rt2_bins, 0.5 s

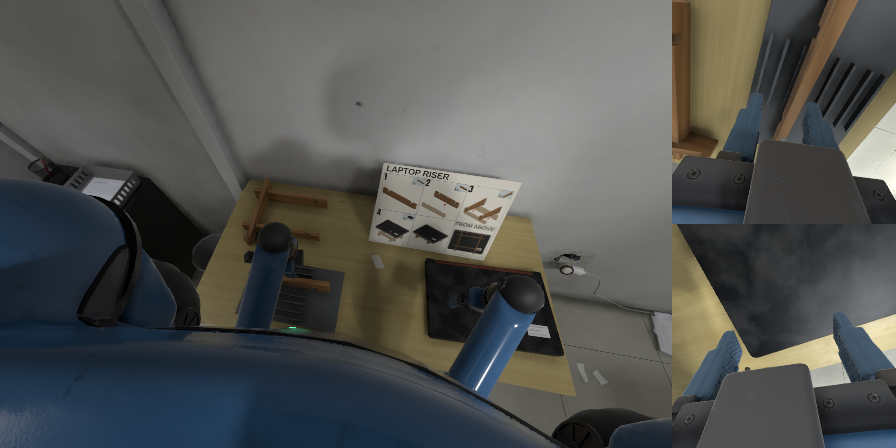R 352 -301 881, 10 -4 -99, 0 -100 4, 94. L 320 226 882, 8 1 -100, -96 -26 -8, 42. Base. Camera 95 19 1603, 49 15 -86, 29 -96 0

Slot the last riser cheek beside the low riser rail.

0 128 128 128 128 128 128 0 113 111 128 130 131 103 140 128 128 128
